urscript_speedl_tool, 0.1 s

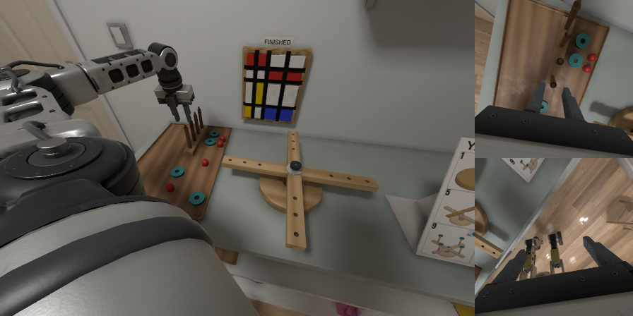R 361 204 -8, 0 100 0, 65 0 -76, 110. L -203 301 569, 2 98 17, 100 0 -9, 34. Base. Head 49 41. Camera 473, 0 66 75, 100 0 0

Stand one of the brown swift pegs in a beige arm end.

speedl(in_tool([0.000, 0.000, 0.000, 0.00, 0.00, 0.00]), a=5) # right
rq_move(0) # right
speedl(in_tool([-0.012, -0.002, 0.078, 0.00, 0.00, 0.00]), a=5) # left
rq_move(177) # left
set_base([0.000, 0.000, 0.00])
set_head([0.00, 0.00])
